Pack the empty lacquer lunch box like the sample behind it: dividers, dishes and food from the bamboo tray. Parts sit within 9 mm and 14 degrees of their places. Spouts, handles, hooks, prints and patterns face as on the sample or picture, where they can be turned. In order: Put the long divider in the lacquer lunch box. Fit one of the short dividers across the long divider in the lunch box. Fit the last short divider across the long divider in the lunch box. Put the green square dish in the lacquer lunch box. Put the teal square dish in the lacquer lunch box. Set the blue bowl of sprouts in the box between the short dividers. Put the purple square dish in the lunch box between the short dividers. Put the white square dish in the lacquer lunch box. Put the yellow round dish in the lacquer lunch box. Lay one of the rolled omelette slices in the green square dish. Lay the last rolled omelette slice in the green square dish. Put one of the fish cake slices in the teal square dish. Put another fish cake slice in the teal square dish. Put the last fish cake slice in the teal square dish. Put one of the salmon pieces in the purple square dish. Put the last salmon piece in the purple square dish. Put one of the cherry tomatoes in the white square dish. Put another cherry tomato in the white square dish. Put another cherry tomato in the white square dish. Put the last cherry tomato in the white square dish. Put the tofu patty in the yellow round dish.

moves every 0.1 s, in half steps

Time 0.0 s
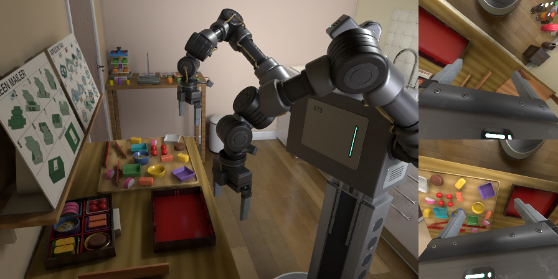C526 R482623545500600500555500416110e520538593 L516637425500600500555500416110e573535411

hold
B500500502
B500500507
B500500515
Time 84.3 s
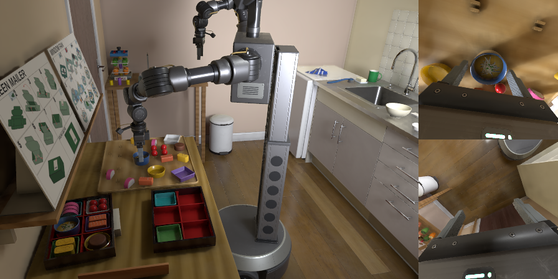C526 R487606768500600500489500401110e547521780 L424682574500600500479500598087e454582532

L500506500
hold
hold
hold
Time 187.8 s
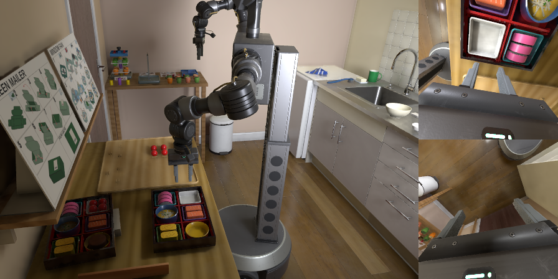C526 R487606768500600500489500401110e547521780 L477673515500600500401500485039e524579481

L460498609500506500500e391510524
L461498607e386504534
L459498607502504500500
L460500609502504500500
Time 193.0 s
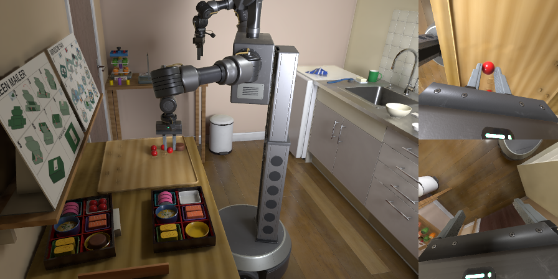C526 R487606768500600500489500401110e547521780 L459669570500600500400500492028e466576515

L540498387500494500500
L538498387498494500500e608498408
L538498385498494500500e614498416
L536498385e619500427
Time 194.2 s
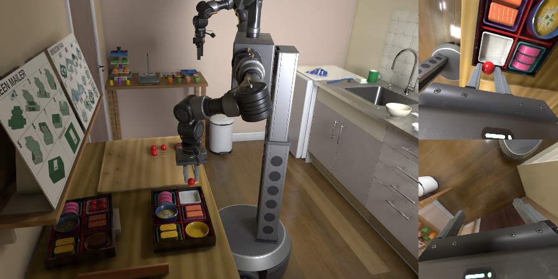C526 R488606768500600500489500401110e547521780 L487670507500600501402500482028e535580480

L519502483
hold
L498500500498500500500
hold
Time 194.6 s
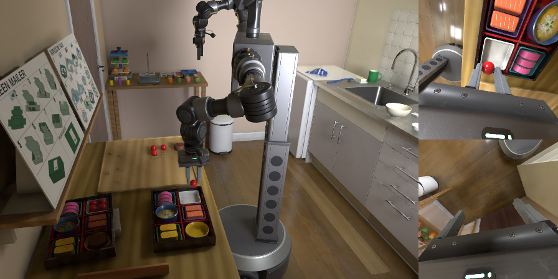C526 R487606768500600500489500401110e547521780 L488670505500600500402500482028e538581480

hold
hold
L500514500
L500532500
L500542498
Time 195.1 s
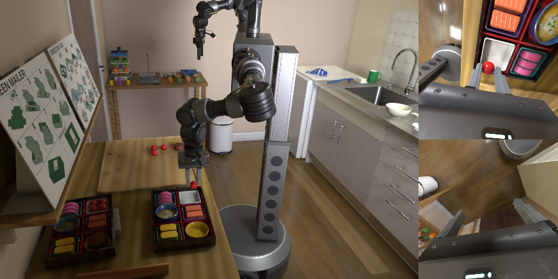C526 R487606768500600500489500401110e547521780 L488672505500600500402500482028e537581480

L500542498
L500536500
L502528500
L500518500
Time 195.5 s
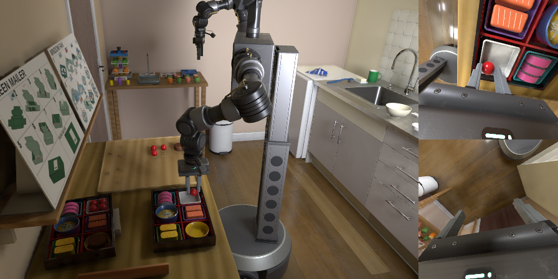C526 R487606768500600500489500401110e547521780 L488681505500600500402500482028e534581480

L500512500
hold
L500502500500500500504
hold
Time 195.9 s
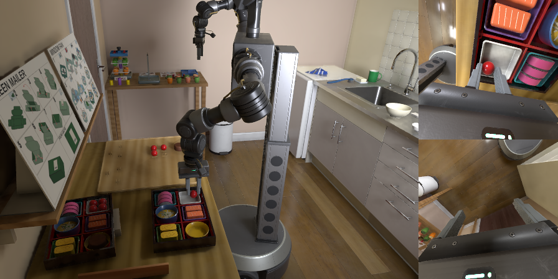C526 R487606768500600500489500401110e547521780 L488683505500600500402500482028e533581480

hold
hold
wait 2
L498478506
L491456515
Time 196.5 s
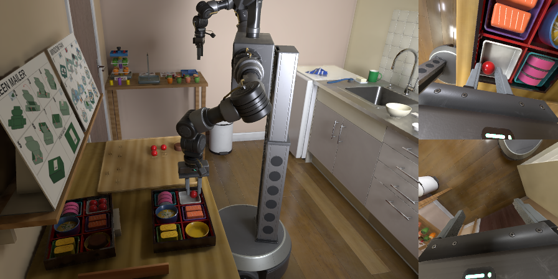C526 R487606768500600500489500401110e547521780 L488682505500600500402500482032e533581480

L471450546
L453462575
L441476596500504498500
L437488601500506498507
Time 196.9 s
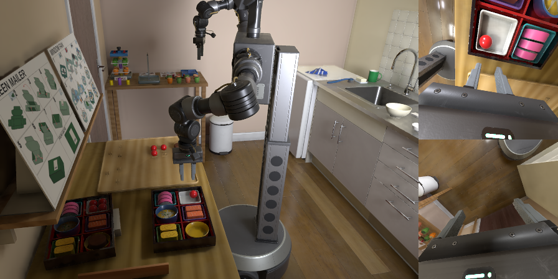C526 R488606768500600500489500401110e547520780 L482674516499600500402499482032e521580482

L437496603500506500500
L437496603500504500500
L439496601502504500500
L439498601502506500500e378494567
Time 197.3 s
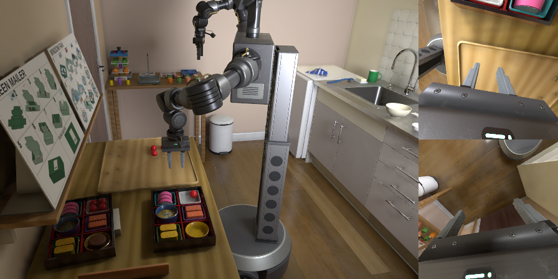C526 R487606768500600500489500401110e547520780 L467672539500600500401500486039e494580491

L437500603500506500500e383496574
L437500601500506500500e392496582
L439502601
L437502601500506500500
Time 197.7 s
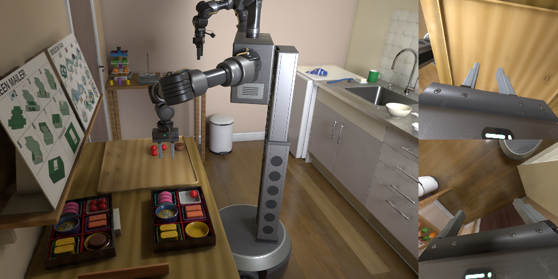C526 R487606768500600500489500401110e547520780 L455672560500600500400500490039e472579508

L439504601500506500500
L439504603500506502500
L443504594
L450504582502502500500
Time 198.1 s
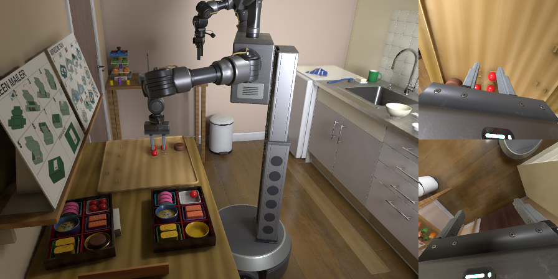C526 R487606768500600500489500401110e547521780 L443673580500600499400500494039e457581527

L462504561502502500500
L477504540
L487500521
hold
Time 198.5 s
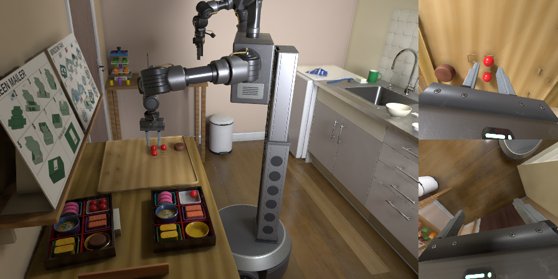C526 R487606768500600500489500401110e547521780 L437674590501600500400501494039e452582537

hold
L500500498
hold
hold
hold
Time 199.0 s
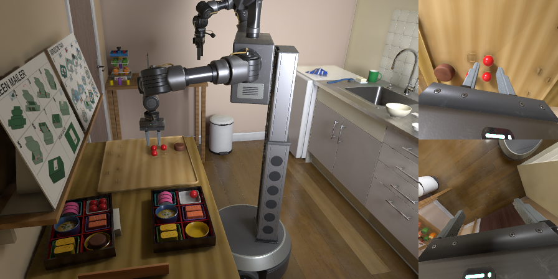C526 R487606768500600500489500401110e547521780 L437674590500600500400500494039e452582537

L500520500e498504504
L500540500e497520510
L500548498
L500538500
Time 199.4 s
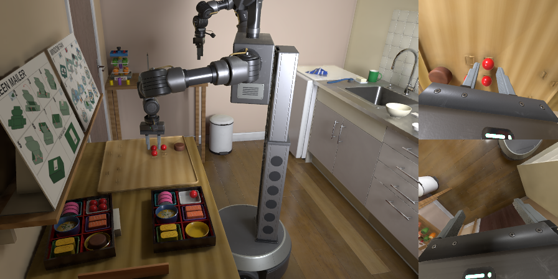C526 R487606768500600500489500401110e547521780 L437680590500600500400500494039e452585538

L500526500
L500514500
hold
L502502500
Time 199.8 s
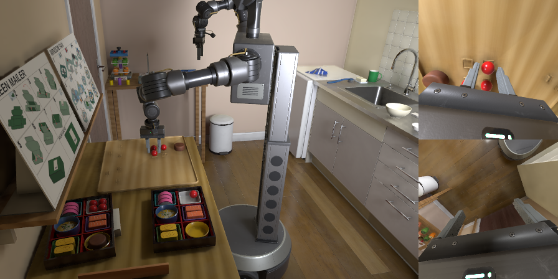C526 R487606768500600500489500401110e547521780 L437684590500600500400500494039e452587538

hold
L500500498500500500497
L500500500500500500496
L500500500
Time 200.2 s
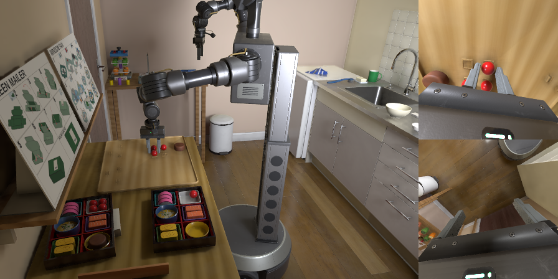C526 R487606768500600500489500401110e547521780 L437684590500600500400500494035e452588538

L500500500500500500497
hold
L500500500500500500497
hold
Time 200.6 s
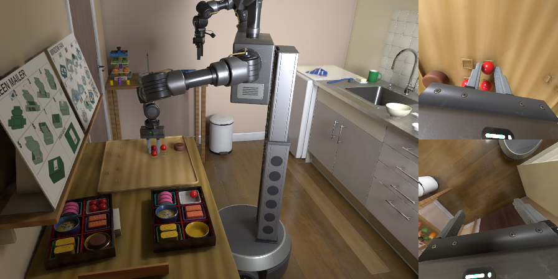C526 R487606768500600500489500401110e547521780 L437684590500600500400500494029e452588538

hold
L500500500500500500497
hold
L500500500500500500496
L500500500500500500509
L502500500500500500509
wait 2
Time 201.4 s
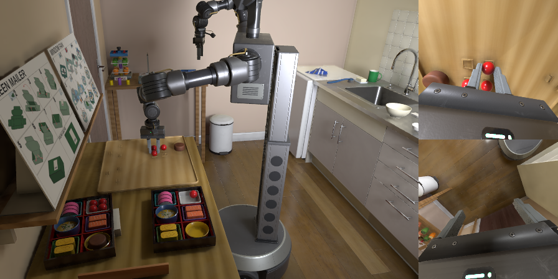C526 R487606768500600500489500401110e547521780 L437684590500600500400500495028e452588538

hold
hold
L500476498
L503450492
L518432467e515446459
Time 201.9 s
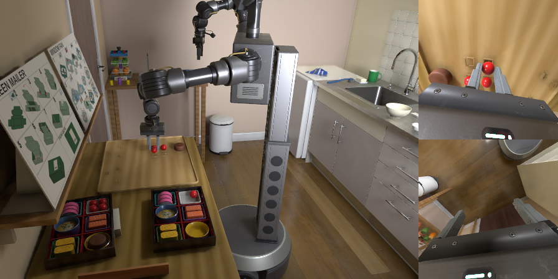C526 R487606768500600500489500401110e547521780 L437678589500600500400500495028e453585537

L536434439e528434438
L550450414500498500500e546444417
L557472404500496500500
L561490395500496498500
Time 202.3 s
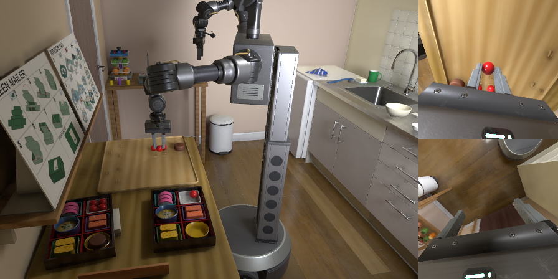C526 R487607768500600500489500401110e547521780 L447669572499600500400499493028e461575521

L559494396500496498500
L559498398500494498500
L559498398498494500500
L559498398498496500500e602498417
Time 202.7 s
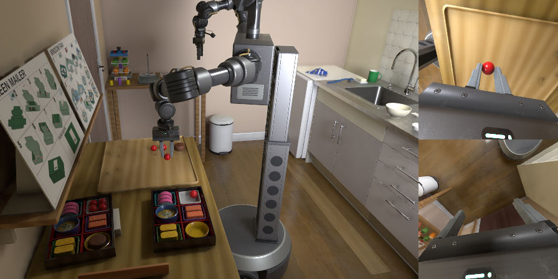C526 R487606768500600500489500401110e547521780 L457669553500600500401500490028e478576502

L561500397500496500500
L561500395500494500500
L561502395
L559502398500496500500
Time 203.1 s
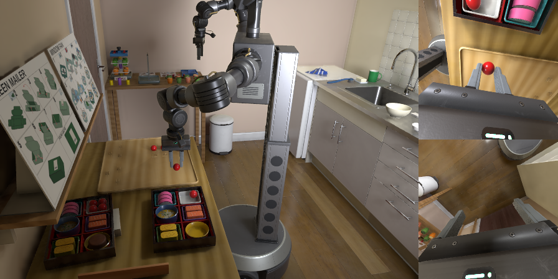C526 R487606768500600500489500401110e547521780 L470669532500600500401500487028e503577487

L559504398498496500500
L559504398498494500500
L559504398
L555506406500496500500
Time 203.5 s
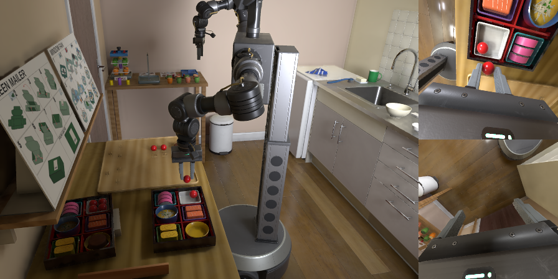C526 R487606768500600500489500401110e547521780 L483670509500600500401500483028e529580480

L548506416500496500500
L538504435e558490498
L523502458e532484500
L511500479e512486499
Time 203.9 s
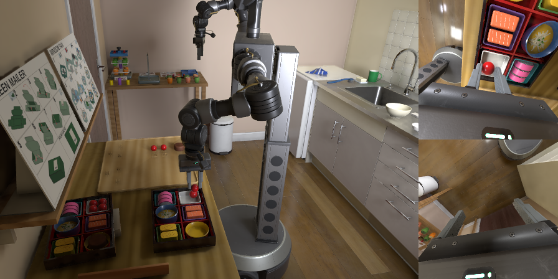C526 R487606768500600500489500401110e547521780 L490670497500600501402500482028e542579480

L502500494
hold
L500500500
hold
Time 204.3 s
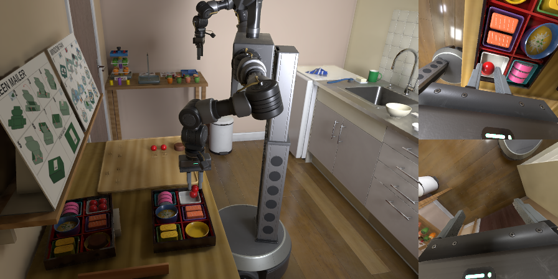C526 R487606768500600500489500401110e547521780 L490670496500600500402500482028e543578480

hold
hold
L500516500
L502532500
L502542500
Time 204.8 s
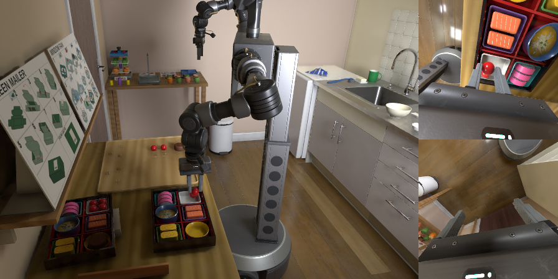C526 R487606768500600500489500401110e547521780 L490675496500600500402500482028e542579480

L500542500
L500536500
L500528500
L500518500
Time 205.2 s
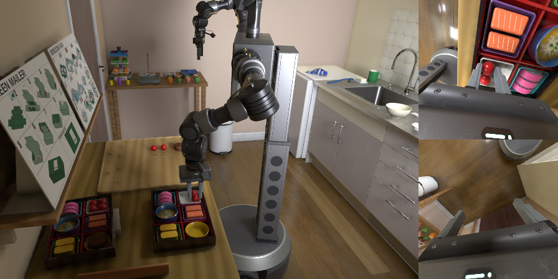C526 R487606768500600500489500401110e547521780 L490681496500600500402500482028e539579480

L500512500
hold
L500502500500500500510
L500500500500500500504
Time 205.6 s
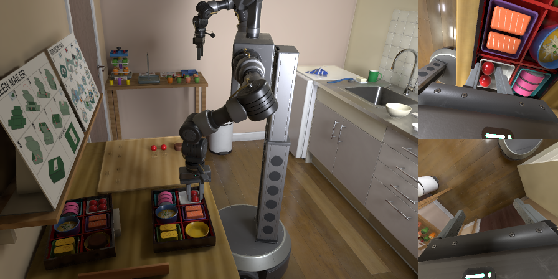C526 R487606768500600500489500401110e547521780 L490683496500600500402500482033e538579480

hold
hold
hold
hold
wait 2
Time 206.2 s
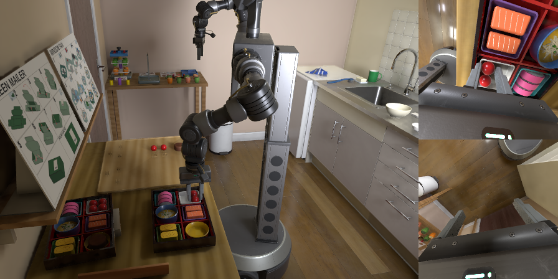C526 R487606768500600500489500401110e547521780 L490683496500600500402500482032e538579480

L498478504
L491458513
L469452540500506500500
L447464568500512500500
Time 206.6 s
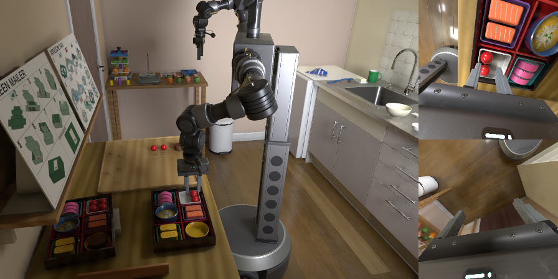C526 R488606768500600500489500401110e547521780 L486675501500600500401500484032e537579480

L432476587500524500500
L430488593500532498507
L435494597500536498500
L443496600500536500500
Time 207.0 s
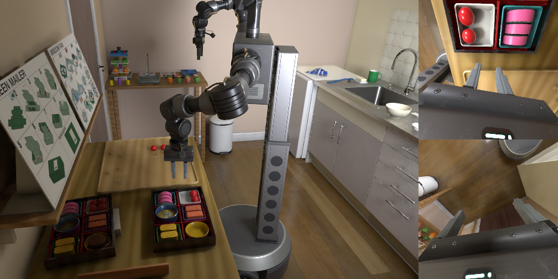C526 R487606768500600500489500401110e547521780 L474673518500600500400500503033e517580483

L451496604500538500500e384502536
L457498607500538500500
L460498609500538500500
L464500611500538500500
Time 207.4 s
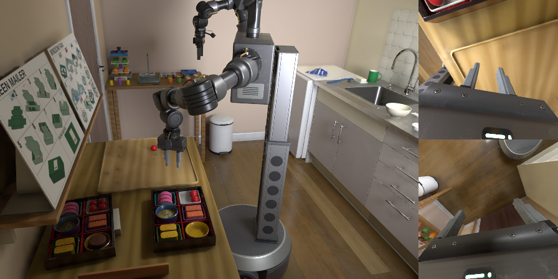C526 R487606768500600500489500401110e547521780 L464672542500600500405500532039e493581492

L468498613502538500500e389490572
L472498610502538500500e392482584
L472498610500538500500e398490589
L472500612500536500500e403486599
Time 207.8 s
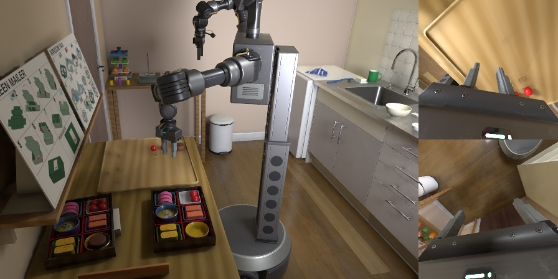C526 R487606768500600500489500401110e547521780 L458672565500600500417500556039e471579508

L472502612500536500500e411486605
L470502612500538500500e422490610
L468504611500538500500e434500609
L468502609502536500500
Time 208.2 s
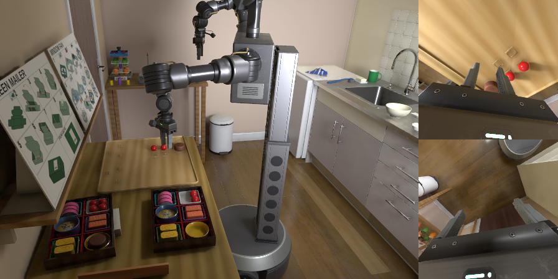C526 R487606768500600500489500401110e547520780 L452673587500600499434501576039e455578531

L469504600502530500500
L470506588502522502500
L477504566500512502500
L483504543
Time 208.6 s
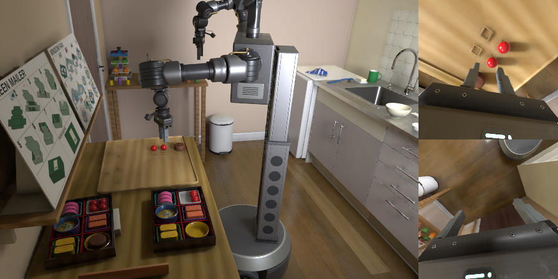C526 R487606768500600500489500401110e547521780 L447674604500600500445500584039e448579548

L491502521
hold
hold
hold
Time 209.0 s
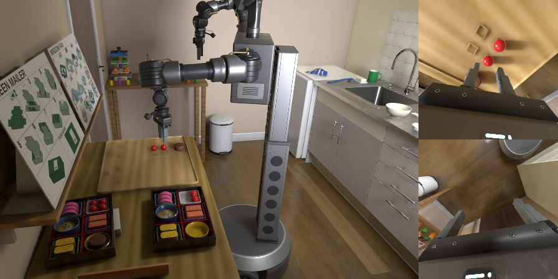C526 R487606768500600500489500401110e547521780 L446674605500600500445500584039e447579551

hold
hold
L500520500
L500540500
L502546500
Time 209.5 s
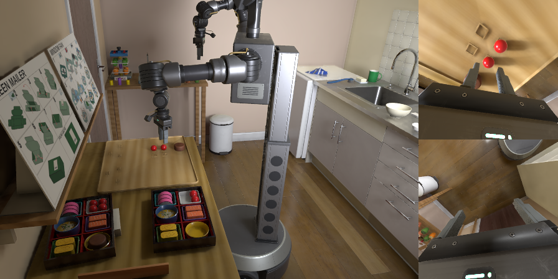C526 R487606768500600500489500401110e547521780 L446678606500600500445500584039e447582551

L500538500
L500524498
L500514500
L500504500
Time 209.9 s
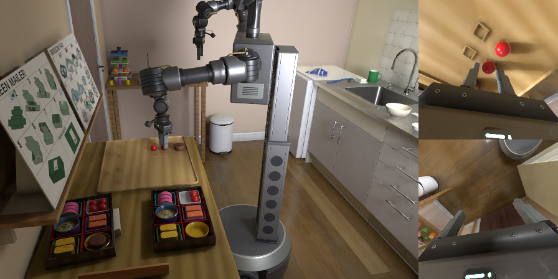C526 R487606768500600500489500401110e547521780 L446683605500600500445500584039e447587552

L500502500
hold
L500500500500500500497
L500500500500500500496
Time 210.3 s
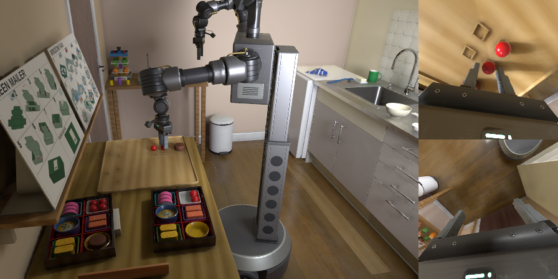C526 R487606768500600500489500401110e547521780 L446684605500600500445500584038e448587552

hold
L500502500500500500497
hold
L500500500500500500497
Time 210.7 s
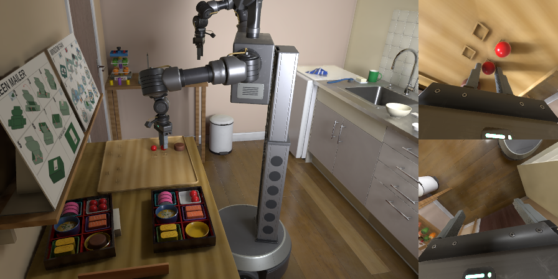C526 R487606768500600500489500401110e547521780 L446684605500600500445500584030e448587552

hold
hold
L502500500500500500497
hold
L500500500500500500496
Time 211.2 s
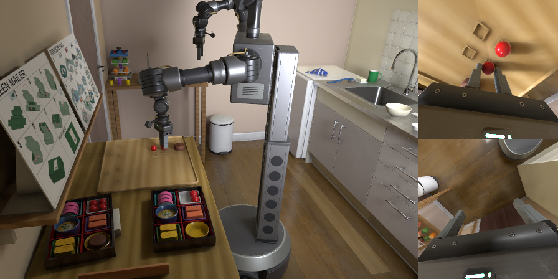C526 R487606768500600500489500401110e547521780 L446684606500600500445500584028e448587552

L500500500500500500509
hold
L500500498500500500497
L500500498500500500509
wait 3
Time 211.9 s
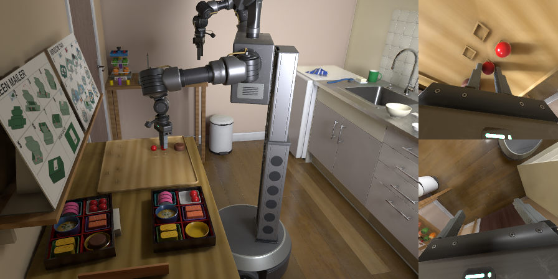C526 R487606768500600500489500401110e547521780 L446684605500600500445500584028e448587552

hold
L500474500e498478500
L503450492e499458490
L512432465500502500500e509448457
